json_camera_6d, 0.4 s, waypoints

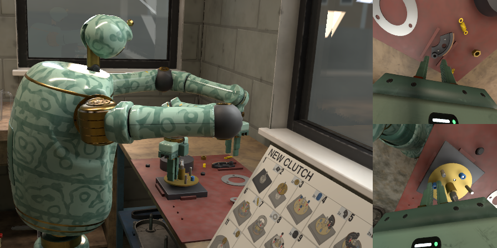R -44 165 1445, -5 97 24, 45 -20 87, 10. L 171 103 1712, -5 97 24, -62 -22 75, 29. Base. Camera 571, 5 -97 -24
{"right": {"position": [-0.044, 0.165, 1.445], "rotation": [-0.891, -0.151, 0.428, 0.452, -0.196, 0.870], "gripper": 0.010}, "left": {"position": [0.171, 0.103, 1.712], "rotation": [-0.784, 0.112, -0.611, -0.619, -0.219, 0.754], "gripper": 0.029}, "base": [0.000, 0.000, 0.000]}

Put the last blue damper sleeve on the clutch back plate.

{"right": {"position": [-0.044, 0.168, 1.445], "rotation": [-0.891, -0.150, 0.429, 0.452, -0.196, 0.870], "gripper": 0.025}, "left": {"position": [0.171, 0.103, 1.712], "rotation": [-0.784, 0.112, -0.611, -0.619, -0.219, 0.754], "gripper": 0.029}, "base": [0.000, 0.000, 0.000]}
